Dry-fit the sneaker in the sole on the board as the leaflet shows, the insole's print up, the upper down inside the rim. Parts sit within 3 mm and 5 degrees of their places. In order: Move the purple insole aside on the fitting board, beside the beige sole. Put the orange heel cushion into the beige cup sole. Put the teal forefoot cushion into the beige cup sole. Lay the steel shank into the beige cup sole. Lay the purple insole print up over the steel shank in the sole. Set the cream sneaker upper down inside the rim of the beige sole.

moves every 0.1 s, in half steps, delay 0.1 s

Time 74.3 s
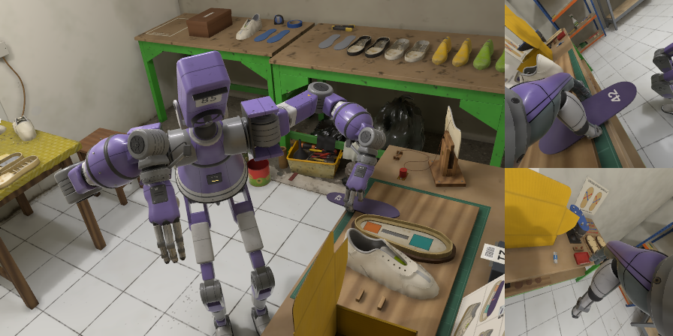C534 R438668441500600500522500402096t515488623i521606624m504606625r487607622e370656487 L559748555500600500554500584064t515493625i524415626m506413625r490460560e541687637

L500498500t501488499r500499497
L500488500
L500476500
L502460492t500489500r500499499e502496499
L507446481e514494487
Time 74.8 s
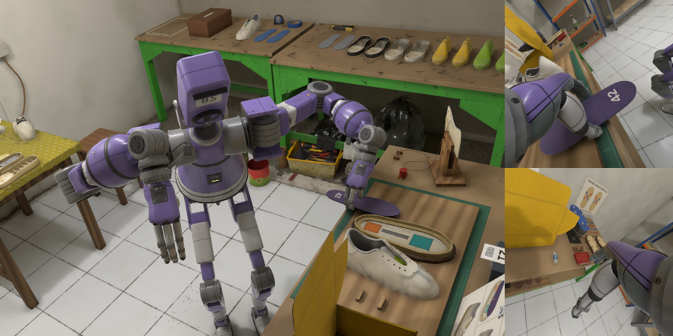C534 R438668441500600500522500402096t515488623i521606624m504606625r487607622e370655487 L560741554500600500554500584064t515493624i524415626m506413625r490458557e541687637

L521444454502500501500e539492463
L535458429503500503500m500505500r500499499e561492438
L548472403e577494411
L554486390501500504500
L555494385501500504500
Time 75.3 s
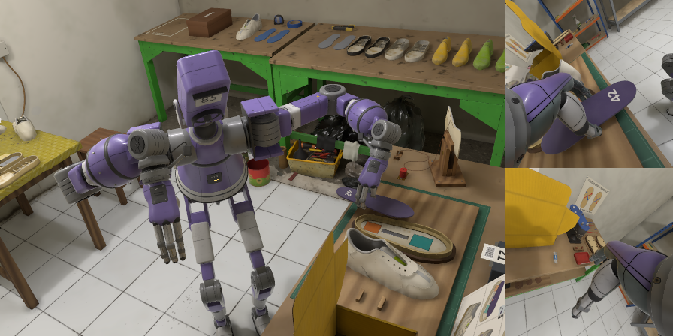C534 R438668441500600500522500402096t515488623i521606624m504606625r487607622e370655487 L569733536497600502554500584064t515493625i524415626m506413626r490457556e556684620

L555502387503500503500
L548506401501500502500
L540512418
L527524447500498500500
L513532475
